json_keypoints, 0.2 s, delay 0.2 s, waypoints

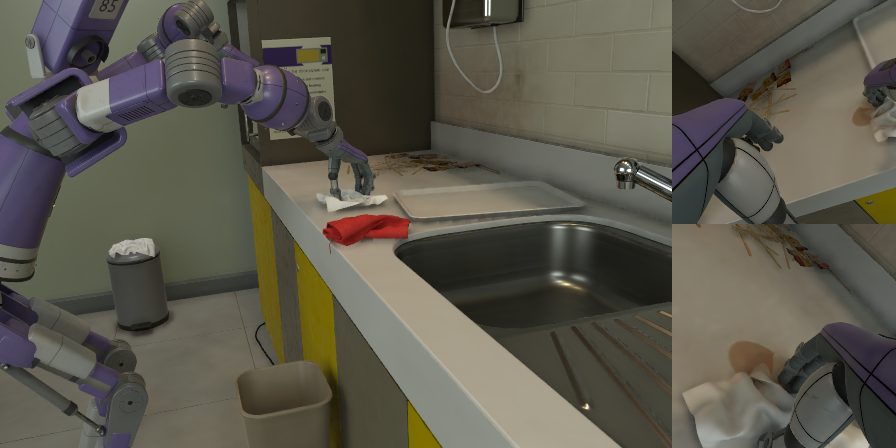R 651 -280 895, 0 0 -100, 97 24 0, 52, tips 16 14 125, 21 80 125, 4 80 125, -12 81 122. L 496 -81 1113, 0 0 -100, -100 0 0, 96, tips 15 12 123, 21 -106 124, 4 -106 125, -13 -107 122. Camera 47 -1447 1192, 42 87 -27, 89 -45 -6
{"right": {"points": [651.3, -280.5, 1014.9, 616.7, -288.7, 894.8, 686.2, -271.6, 894.9], "thumb": [15.6, 13.6, 124.6], "index": [20.9, 80.2, 125.4], "middle": [4.0, 80.2, 125.2], "ring": [-12.4, 81.0, 121.7]}, "left": {"points": [496.2, -80.9, 1232.6, 438.3, -81.0, 1112.6, 554.3, -80.8, 1112.7], "thumb": [15.1, 12.0, 123.1], "index": [21.1, -105.7, 124.2], "middle": [4.0, -106.2, 125.3], "ring": [-12.5, -106.9, 121.6]}}

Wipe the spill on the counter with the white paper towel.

{"right": {"points": [683.2, -257.2, 1011.8, 648.7, -265.4, 891.8, 718.2, -248.5, 891.9], "thumb": [15.7, 14.6, 123.6], "index": [21.0, 80.8, 125.1], "middle": [4.0, 81.0, 125.3]}, "left": {"points": [496.8, -81.0, 1232.3, 438.9, -81.1, 1112.3, 554.9, -81.0, 1112.3]}}
